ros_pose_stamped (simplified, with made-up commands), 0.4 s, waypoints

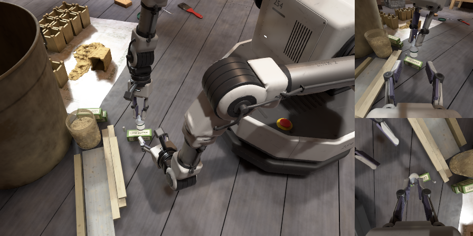R 558 -128 178, 20 25 -95, 79 -62 1, 17. L 554 -27 168, 8 -93 -35, -100 -9 -1, 57. Camera 681 457 880, -26 -57 -78, -91 41 1
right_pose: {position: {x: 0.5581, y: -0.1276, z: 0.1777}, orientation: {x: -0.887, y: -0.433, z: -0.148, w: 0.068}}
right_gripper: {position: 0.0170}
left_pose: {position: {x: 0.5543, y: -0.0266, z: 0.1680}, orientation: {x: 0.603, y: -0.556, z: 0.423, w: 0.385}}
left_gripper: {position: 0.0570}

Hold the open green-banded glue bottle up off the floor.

right_pose: {position: {x: 0.5572, y: -0.1042, z: 0.1784}, orientation: {x: -0.863, y: -0.476, z: -0.146, w: 0.083}}
right_gripper: {position: 0.0111}
left_pose: {position: {x: 0.5574, y: -0.0607, z: 0.1548}, orientation: {x: 0.603, y: -0.556, z: 0.423, w: 0.385}}
